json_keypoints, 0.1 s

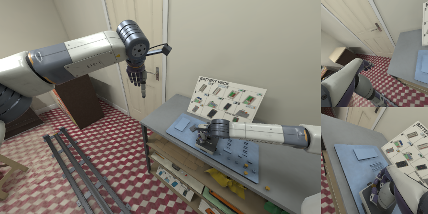R 476 -337 39, -1 1 -100, 96 -29 -1, 2, tips 16 34 107, 18 58 108, 6 45 63, -10 43 56, -22 42 51. L 589 -39 341, 0 0 -100, -100 0 0, 96, tips 15 12 123, 21 -106 124, 4 -106 125, -13 -107 122, -28 -104 102. Base. Camera 135 -19 560, 79 -18 -58, -23 -97 0
{"right": {"points": [477.1, -338.1, 159.2, 465.8, -333.6, 39.3, 486.9, -339.9, 39.1], "thumb": [15.7, 34.4, 106.5], "index": [18.5, 57.6, 108.3], "middle": [6.3, 45.2, 62.8], "ring": [-10.1, 42.9, 55.7], "little": [-21.8, 41.7, 50.8]}, "left": {"points": [588.5, -39.0, 461.4, 530.6, -39.0, 341.4, 646.6, -39.0, 341.5], "thumb": [15.0, 12.0, 123.1], "index": [21.1, -105.7, 124.2], "middle": [4.0, -106.2, 125.3], "ring": [-12.6, -106.9, 121.5], "little": [-28.2, -104.4, 102.2]}, "base": [0.0, 0.0, 0.000]}

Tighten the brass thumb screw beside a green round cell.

{"right": {"points": [478.0, -338.4, 158.2, 466.9, -333.9, 38.4, 485.7, -341.2, 38.0], "thumb": [22.2, 57.5, 90.5], "index": [23.6, 36.2, 92.3], "middle": [6.3, 44.4, 63.3], "ring": [-10.1, 42.7, 55.9], "little": [-21.3, 41.5, 51.0]}, "left": {"points": [588.9, -39.6, 461.2, 530.9, -39.6, 341.2, 646.9, -39.6, 341.2]}}
